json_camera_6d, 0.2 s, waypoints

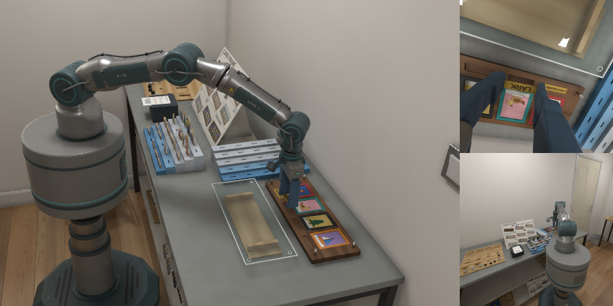R 175 126 1561, -6 80 59, -27 -58 77, 55. Base. Camera 974, 3 -85 -52
{"arm": {"position": [0.175, 0.126, 1.561], "rotation": [-0.960, 0.117, -0.255, -0.274, -0.583, 0.765], "gripper": 0.055}, "base": [0.000, 0.000, 0.000]}

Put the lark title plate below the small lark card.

{"arm": {"position": [0.174, 0.137, 1.568], "rotation": [-0.960, 0.117, -0.255, -0.274, -0.583, 0.765], "gripper": 0.052}, "base": [0.000, 0.000, 0.000]}
